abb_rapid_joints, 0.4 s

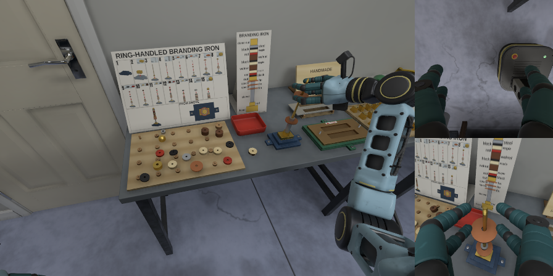R joints 25 26 29 107 55 -87 61, 570 -404 1002, 85 31 -43, 35 -94 1, 34, tips 19 -25 131, 19 25 131, -19 26 131, -19 -26 131. L joints 85 114 -105 143 -105 76 -59, 251 369 789, 0 0 -100, 0 -100 0, 112, tips 19 66 131, 19 -66 131, -19 -66 131, -19 66 131. Torso joints 599. Base. Head -12 45. Camera 132 -17 1302, 69 -15 -71, -21 -98 0
T_ROB_R: MoveAbsJ [25.4,25.7,29.2,106.5,54.5,-87.4,61.0], vmax, fine, tool0;
T_ROB_R: g_MoveTo 34.1;
T_ROB_R: Set_thumb [18.6,-25.2,131.3];
T_ROB_R: Set_index [18.6,25.1,131.3];
T_ROB_R: Set_middle [-18.6,26.3,131.3];
T_ROB_R: Set_ring [-18.6,-25.8,131.0];
T_ROB_L: MoveAbsJ [84.7,113.9,-105.2,143.5,-105.0,76.4,-58.9], vmax, fine, tool0;
T_ROB_L: g_MoveTo 111.7;
T_ROB_L: Set_thumb [18.6,66.1,131.0];
T_ROB_L: Set_index [18.6,-66.1,131.0];
T_ROB_L: Set_middle [-18.6,-66.1,131.0];
T_ROB_L: Set_ring [-18.6,66.1,131.0];
Set_torso [599.1];
Set_base [0.0,0.0,0.0];
Set_head [-11.9,44.9];

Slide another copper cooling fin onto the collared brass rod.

T_ROB_R: MoveAbsJ [17.4,21.0,31.1,105.5,54.5,-80.9,53.8], vmax, fine, tool0;
T_ROB_R: g_MoveTo 34.4;
T_ROB_R: Set_thumb [18.6,-25.4,131.3];
T_ROB_R: Set_index [18.6,25.4,131.4];
T_ROB_R: Set_middle [-18.6,13.2,127.3];
T_ROB_R: Set_ring [-18.6,-13.8,128.0];
